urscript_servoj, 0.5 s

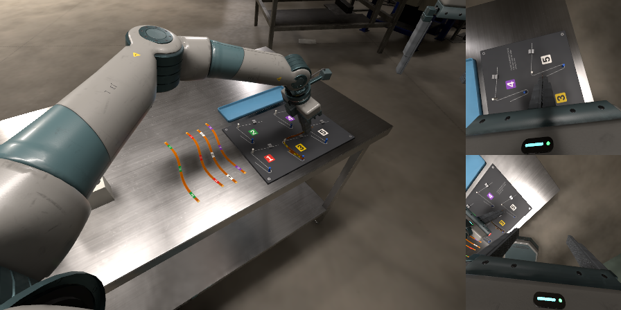R joints 107 23 -97 49 -78 100 -154, 778 -265 1142, 0 0 -100, 0 -100 0, 128. L joints 91 13 -107 71 -91 50 -165, 781 -25 890, 30 -30 -91, -71 -70 0, 1. Torso joints 706. Camera 132 24 1428, 63 21 -75, 32 -95 0
servoj([1.8754, 0.4040, -1.7007, 0.8510, -1.3560, 1.7458, -2.6923]) # right
rq_move(0) # right
servoj([1.5833, 0.2342, -1.8703, 1.2462, -1.5799, 0.8645, -2.8799]) # left
rq_move(254) # left
set_torso([0.706])

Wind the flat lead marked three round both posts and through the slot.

servoj([1.5758, 0.2327, -1.8613, 1.2379, -1.5644, 0.8670, -2.9306]) # left
rq_move(249) # left
